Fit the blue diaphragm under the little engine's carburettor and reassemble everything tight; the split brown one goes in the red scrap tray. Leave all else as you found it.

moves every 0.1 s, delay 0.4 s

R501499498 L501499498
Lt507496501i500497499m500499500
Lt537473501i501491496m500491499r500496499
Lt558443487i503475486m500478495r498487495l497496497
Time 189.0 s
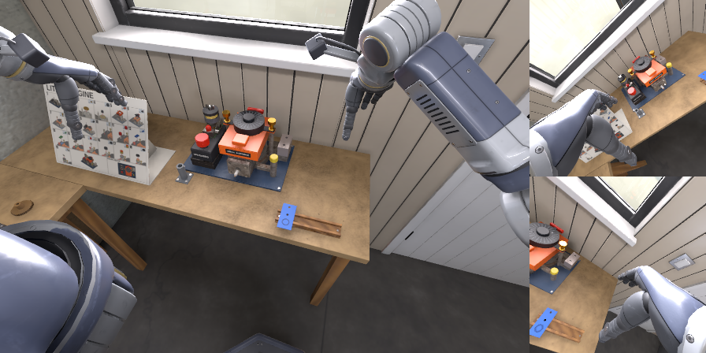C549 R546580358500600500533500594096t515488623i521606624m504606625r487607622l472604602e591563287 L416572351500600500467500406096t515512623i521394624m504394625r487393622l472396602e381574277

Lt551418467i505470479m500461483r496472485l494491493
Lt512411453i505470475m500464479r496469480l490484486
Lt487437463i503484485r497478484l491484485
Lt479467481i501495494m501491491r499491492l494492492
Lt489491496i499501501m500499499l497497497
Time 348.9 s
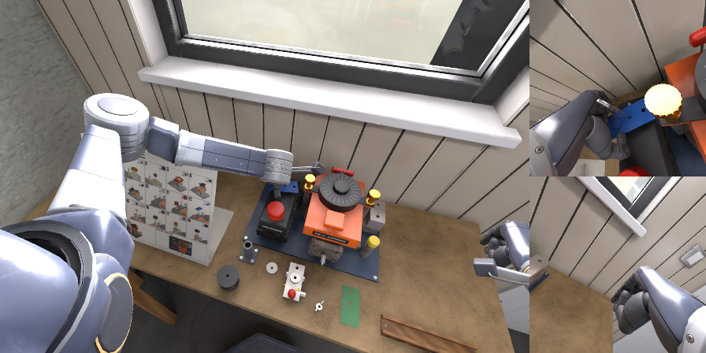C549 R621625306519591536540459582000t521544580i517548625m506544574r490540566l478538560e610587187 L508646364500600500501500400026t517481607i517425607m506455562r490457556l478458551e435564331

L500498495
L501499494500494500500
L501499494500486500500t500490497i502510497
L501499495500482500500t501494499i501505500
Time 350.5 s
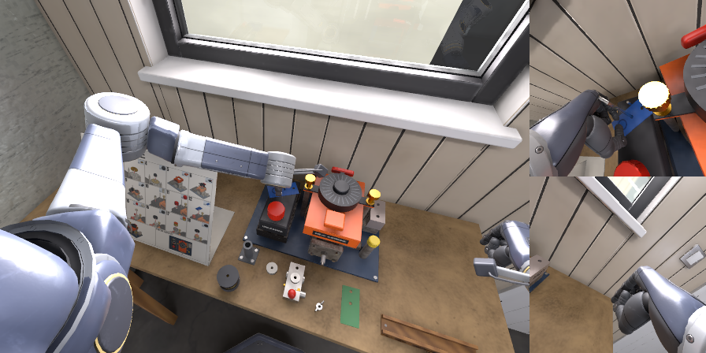C549 R621625306519591536540459582000t521544580i517548625m506544574r490540566l478538560e611587187 L509645361500600500502500400000t518465606i519444608m506457574r490460566l479461560e436565332

L499501500500498500500t499514500i497480499
L498502501t498520501i496476500
L499503501500498500500t497516501i498484500
L498503501500498500500t498509500i499492500
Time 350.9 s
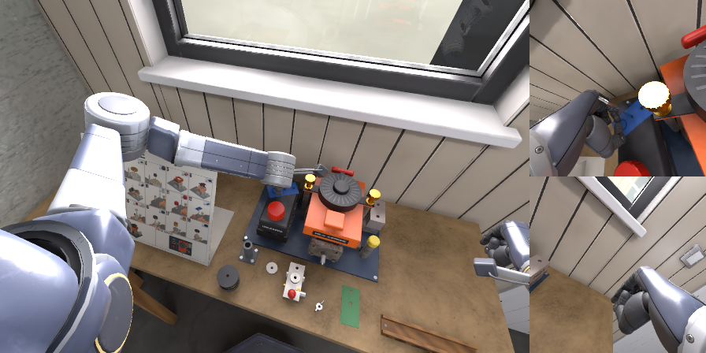C549 R621625306519591536540459582000t521544580i517548625m506544574r490540566l478538560e611587187 L509645361500600500502500400000t518463606i519446608m506457574r490460566l479461560e436565332

L499503500500497500500
L498502501t501501500
L499502501500498500500
L498502501500497500500t501500500
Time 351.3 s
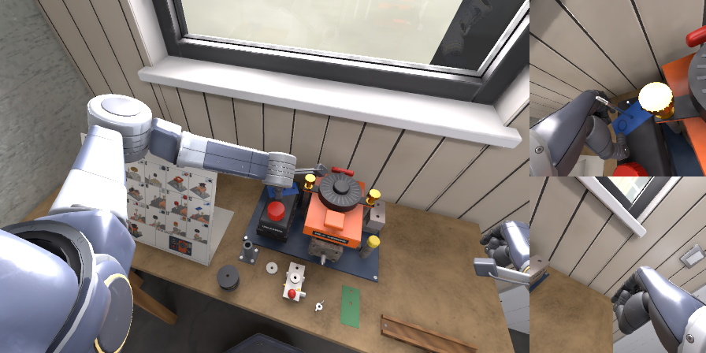C549 R621625306519591536540459582000t521544580i517548625m506544574r490540566l478538560e611587187 L509646362500600500505500400028t515483607i516423608m506457574r490460566l479461560e437566332

L498503501
L499503501500498499500
L499504500
L499505500500499500500
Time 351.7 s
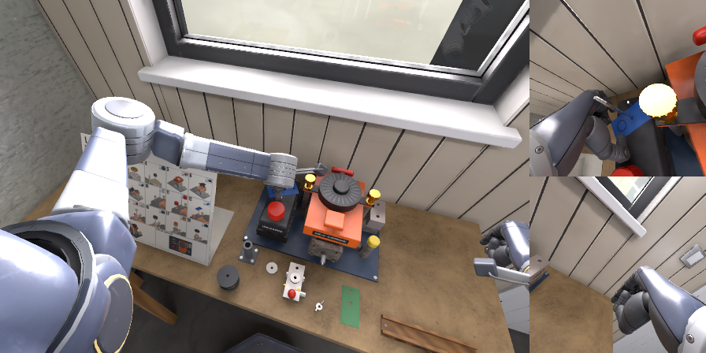C549 R621625306519591536540459582000t521544580i517548625m506544574r490540566l478538560e611587187 L508648363500600500509500400030t516484607i516422608m506457574r490460566l479461560e438567332

L498508500
L499508499
L499504499
hold
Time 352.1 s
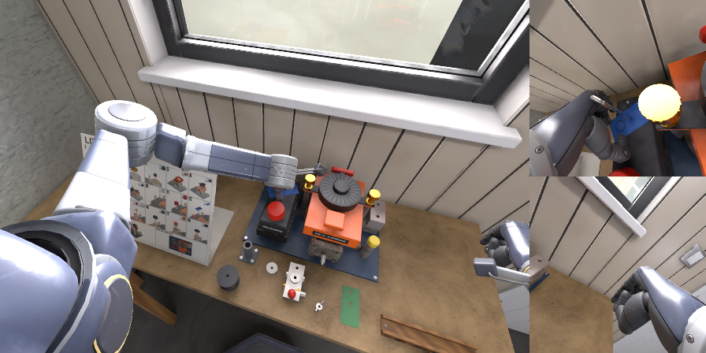C549 R621625306519591536540459582000t521544580i517548625m506544574r490540566l478538560e611587187 L508650363500600500512500401029t516484607i516422608m506457574r490460566l479461560e438569332

hold
hold
hold
L499501499
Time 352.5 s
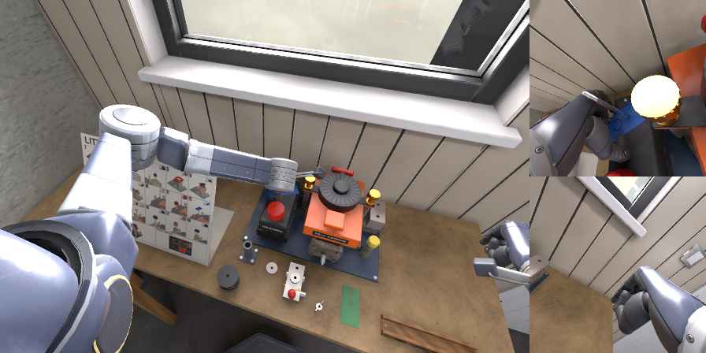C549 R621625306519591536540459582000t521544580i517548625m506544574r490540566l478538560e611587187 L508652363500600500512500401029t516484607i516422608m506457574r490460566l479461560e438570332

L499502499
hold
L499501499
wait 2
Lt500495499i500505500
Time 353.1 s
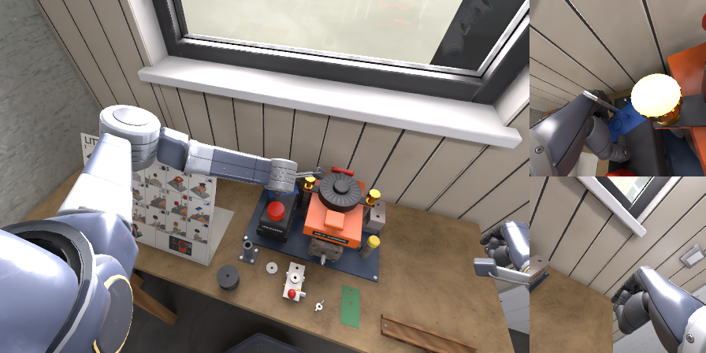C549 R621625306519591536540459582000t521544580i517548625m506544574r490540566l478538560e611587187 L508652363500600500512500401029t516484607i516422607m506457574r490460566l479461560e438570332

L499502499
Li501505500
Lt500501500i500501500
L499502499500500500500t501496499i501505499m500500498r500500498l500500499
Lt500491498i501509497m500500497r500500497l500500497
L500502499t501489498i502511497m500500497l501500497
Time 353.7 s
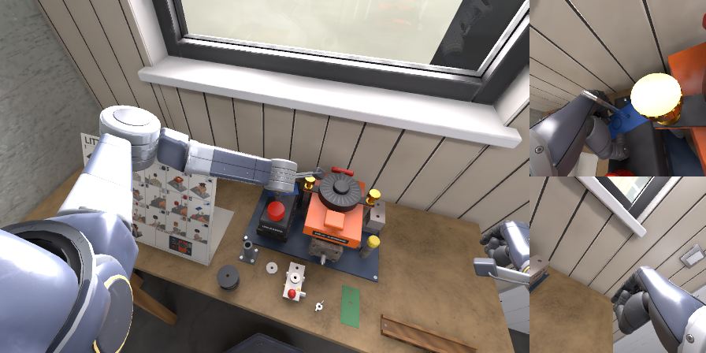C549 R621625306519591536540459582000t521544580i517548625m506544574r490540566l478538560e611587187 L508653363500600500512500401026t516481606i516425607m506457574r490460566l479461560e438571332

Lm500500497r500500497
L499503499t501489497m500500497r500500497l501499498
Lm500500497l501500498
Lm500500497r500500497l500500498
Lm500500497l500500498
Lm500500497r500499497l500500498
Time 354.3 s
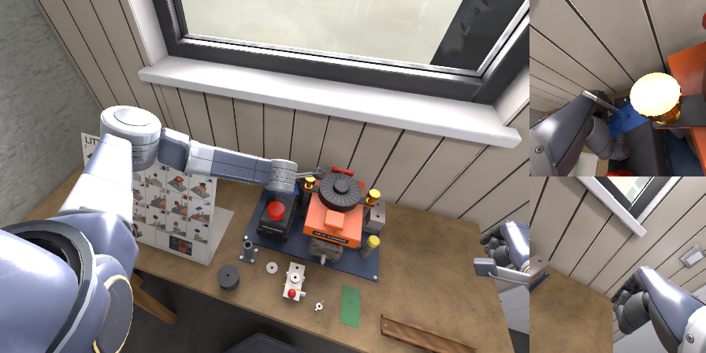C549 R621625306519591536540459582000t521544580i517548625m506544574r490540566l478538560e611587187 L508653364500600500512500401025t516481606i517425607m506457570r490460562l479460556e439571332

L499502499
L499500499m500499497r500499498l500499498
L500497499
L500494499
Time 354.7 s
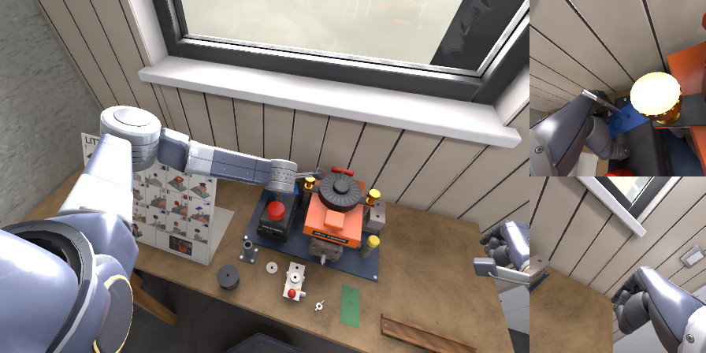C549 R621625306519591536540459582000t521544580i517548625m506544574r490540566l478538560e611587187 L508653364500600500512500401025t516481606i517425607m506457566r490460559l479460554e439571332

L499491499m500499499r500499499l500499499
L499490499
L499490499
L499491500i501512496r500499499
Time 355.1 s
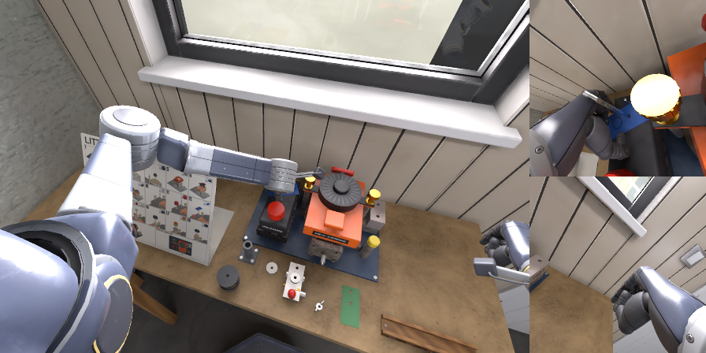C549 R621625306519591536540459582000t521544580i517548625m506544574r490540566l478538560e611587187 L508652363500600500512500401025t517480607i517425608m506456563r490459557l478459552e438571331

L499491500
L499491499
L499492499
Le502494501
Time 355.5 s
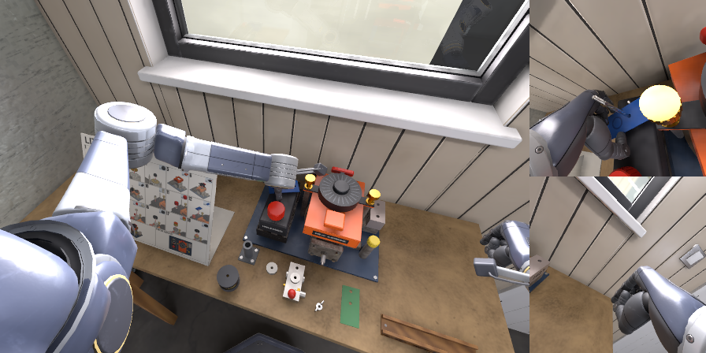C549 R621625306519591536540459582000t521544580i517548625m506544574r490540566l478538560e611586187 L508648363500600500512500401026t517480607i517425608m506455563r490458556l478458551e437568332

hold
hold
hold
hold
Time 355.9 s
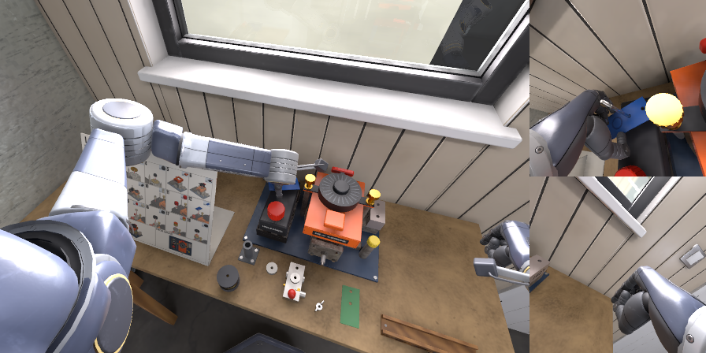C549 R621625306519591536540459582000t521544580i517548625m506544574r490540566l478538560e611587187 L508645363500600500512500401026t517480607i516425608m506455563r490458556l478458551e437566332

L499499498500492500500
L500499496500484500500
L501500495500482500500
L501500495500482500500
L501500495500481500500
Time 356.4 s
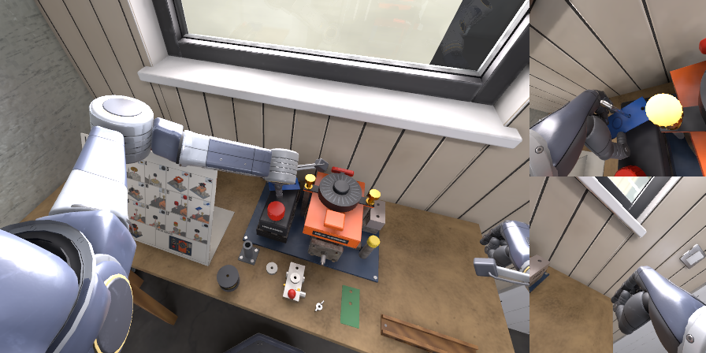C549 R621625306519591536540459582000t521544580i517548625m506544574r490540566l478538560e611586187 L508645363500600500513500401026t517480607i516425608m506455563r490458556l478458551e437566332

L501501495500481500500e519506501
L501503496500483500500e517506500
L501504497500486500500e515508499
L500506498500491500500e510507499
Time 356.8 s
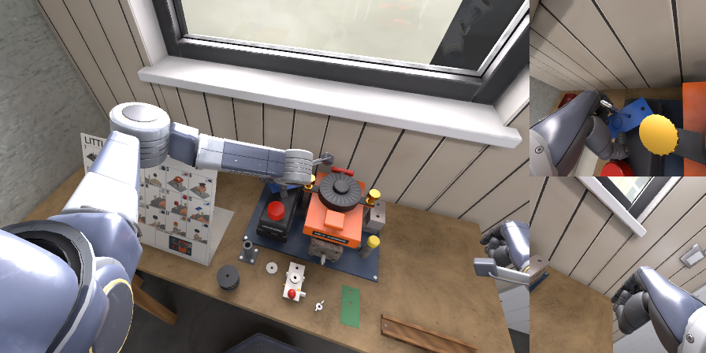C549 R621625306519591536540459582000t521544580i517548625m506544574r490540566l478538560e611586187 L509645361500600500543500410026t517480607i516425608m506455563r490458556l478458551e445571332

L499507499500495500500e506506499
L499507499e505503500
L499507499e504502500
L499506499e502505499
